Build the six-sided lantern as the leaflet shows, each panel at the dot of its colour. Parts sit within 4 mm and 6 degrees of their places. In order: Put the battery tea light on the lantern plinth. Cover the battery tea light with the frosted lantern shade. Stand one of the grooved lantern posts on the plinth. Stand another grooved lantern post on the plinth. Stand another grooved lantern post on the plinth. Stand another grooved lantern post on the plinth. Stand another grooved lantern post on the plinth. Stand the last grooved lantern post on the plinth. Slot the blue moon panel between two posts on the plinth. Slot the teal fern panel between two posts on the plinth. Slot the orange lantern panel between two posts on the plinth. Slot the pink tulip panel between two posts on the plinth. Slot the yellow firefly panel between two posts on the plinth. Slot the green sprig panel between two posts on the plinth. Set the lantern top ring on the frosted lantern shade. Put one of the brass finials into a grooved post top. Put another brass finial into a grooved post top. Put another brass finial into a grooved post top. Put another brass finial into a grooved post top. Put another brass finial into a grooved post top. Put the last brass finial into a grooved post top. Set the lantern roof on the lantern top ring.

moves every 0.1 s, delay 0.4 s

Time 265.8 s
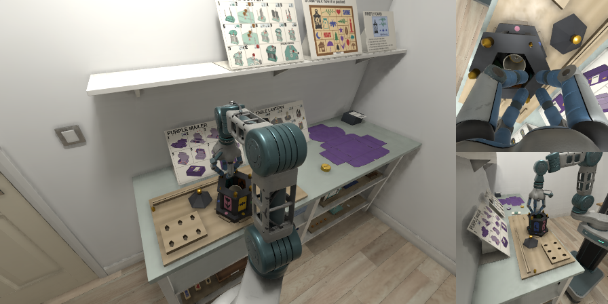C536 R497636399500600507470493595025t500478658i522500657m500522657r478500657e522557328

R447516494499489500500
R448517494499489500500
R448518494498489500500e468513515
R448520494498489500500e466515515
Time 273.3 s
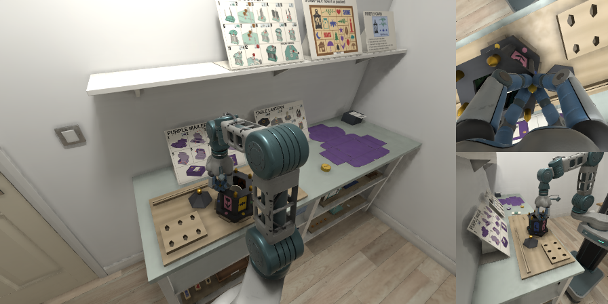C536 R494645386500600499423500564009t500487657i513500657m500515657r485500657e524557325

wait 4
R500501499t500505498i493500497m500492496r506500497
Rt500501500i499500500m500499500r501500500
Rt500498500i502500500m500502500r498500500
R500499500t500496500i504500500m500504500r496500500
R500491500t500490500i508500500m500508500r492500500
R499483501t500487500i511500500m500512500r488500500
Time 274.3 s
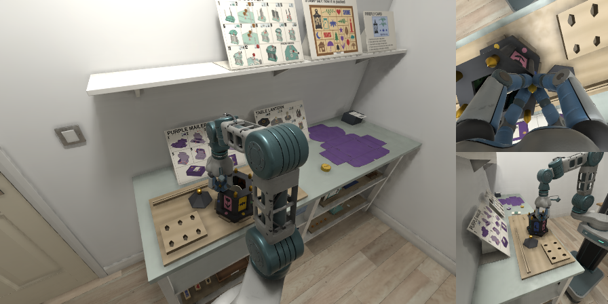C536 R493645386499600499423500564009t500487657i514500657m500515657r485500657e524557325

R497478502t500491500i509500500m500507500r493500500
R493479504i505500500
R484488509500501500500
R475498515500505500500
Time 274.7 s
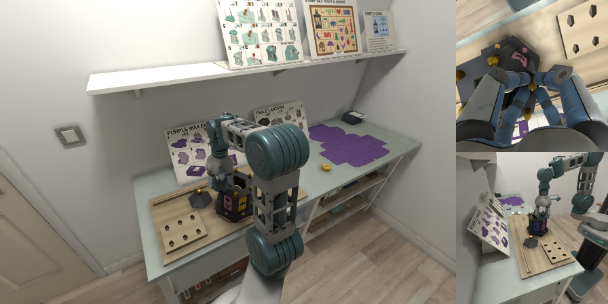C536 R493642386499600499423500564025t500478657i521500658m500523657r478500657e524557324

R466509521500515500500
R461517524500524500500
R463525523500528500500
R468532521500528500500
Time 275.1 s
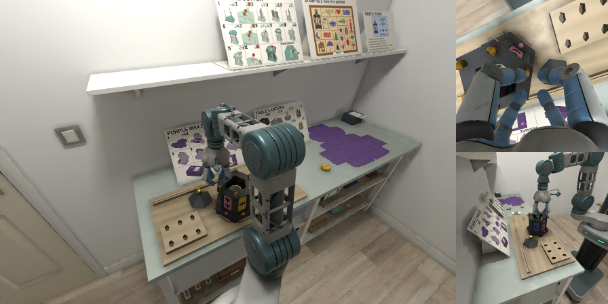C536 R489636389499600499424500565033t500474657i526500658m500526657r474500657e522557325

R476539516501523500500
R484541510501516500500
R493533504501508500500
R498522502
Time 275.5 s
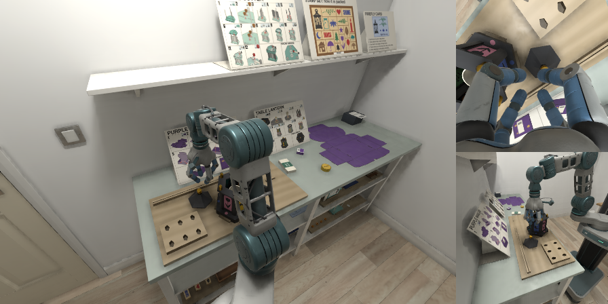C536 R472646400499600498455501589033t500474657i526500658m500526657r474500657e507562340

R500511500
R500504499
hold
hold
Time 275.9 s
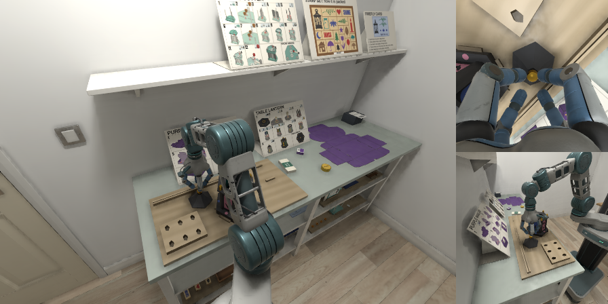C536 R468659403500600499469501595033t500474657i526500658m500526657r474500657e502565346

R500508501
R500516501
R500518501
R500514500
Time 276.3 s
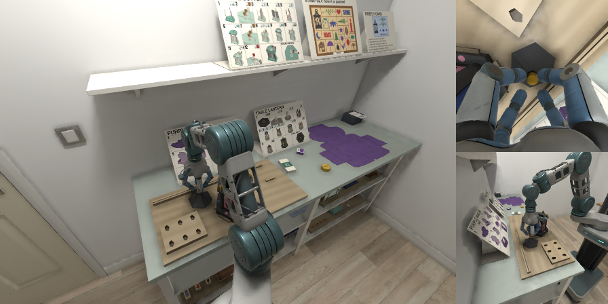C536 R468661402500600499469500595033t500474657i526500658m500526657r474500657e501565346

R500508500
hold
R500500500
hold
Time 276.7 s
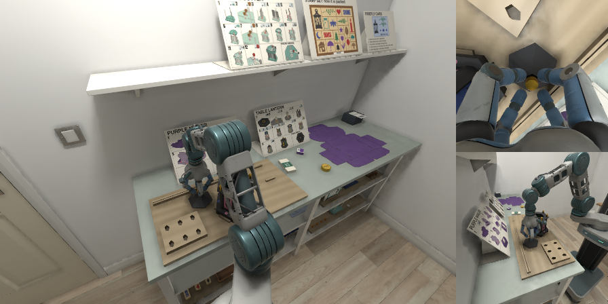C536 R468667403500600499469501595033t500474657i526500658m500526657r474500657e500567348

Rt500505500i495500500m500495500r504500500
hold
Rt500505500i495500500m500495500
Rt500505500i495500500m500495500r504500501
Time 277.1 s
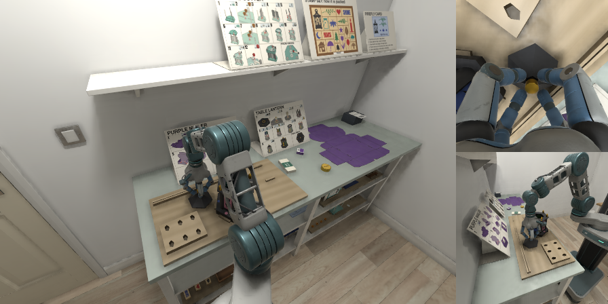C536 R468668403499600499469500595033t500474657i526500658m500526657r474500657e500567349

Rt500505500i495500500m500495500r504500501
Rt500505500i495500500m500495500r504500500
Rt500500499i499500500m500499500r506500500
Rt500503498i495500498m500495498r505500498
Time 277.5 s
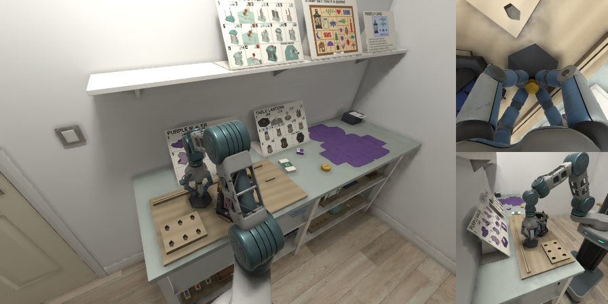C536 R468668403499600499469500595022t500480657i520500658m500521657r478500657e500567349

Rt500509495i487500493m500487493r512500494
Rt500514494i480500489m500480490r518500490
R500498500t500511495i484500491m500484492r515500492
R500490500
R500481500
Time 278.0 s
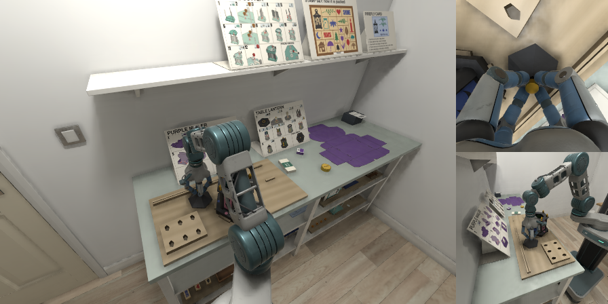C536 R468668403499600499469500595019t500481657i519500658m500519658r481500658e500567349

R500468499500503500500i485500492
R501457498500506500500i484500492m500484492r515500492e510492487
R503449497500509500500t500512494i482500490m500482490r517500490
R507447496499511500500t500513494i480500489m500480489r520500489
